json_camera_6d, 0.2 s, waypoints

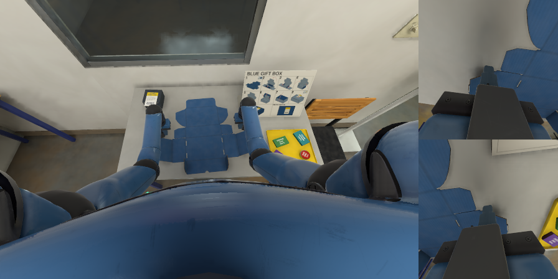R 195 -85 978, 0 41 91, 100 -9 4, 0. L -272 -43 960, 0 41 91, 99 -9 4, 0. Base. Head -6 66. Camera 917, 0 -41 -91
{"right": {"position": [0.195, -0.085, 0.978], "rotation": [-0.098, -0.906, 0.411, 0.995, -0.090, 0.041], "gripper": 0.000}, "left": {"position": [-0.272, -0.043, 0.960], "rotation": [-0.100, -0.906, 0.412, 0.995, -0.091, 0.042], "gripper": 0.000}, "base": [0.000, 0.000, 0.000], "head": [-0.106, 1.151]}

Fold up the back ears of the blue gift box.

{"right": {"position": [0.173, -0.078, 0.989], "rotation": [-0.105, -0.908, 0.404, 0.994, -0.096, 0.043], "gripper": 0.000}, "left": {"position": [-0.249, -0.040, 0.972], "rotation": [-0.108, -0.908, 0.404, 0.994, -0.098, 0.044], "gripper": 0.000}, "base": [0.000, 0.000, 0.000], "head": [-0.091, 1.150]}
